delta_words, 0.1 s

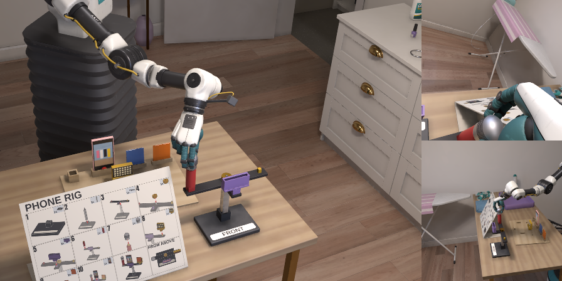R 3 1097 1439, 0 100 0, -28 0 -96, 30, tips 16 23 124, 23 67 125, 7 67 125, -10 42 56, -22 42 51. Base. Camera 1373, 3 58 81, 100 -5 0

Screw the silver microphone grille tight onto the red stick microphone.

R right 0 cw 11 close 15t500510498i500495499m499494498r500501499l500500500 B500500500
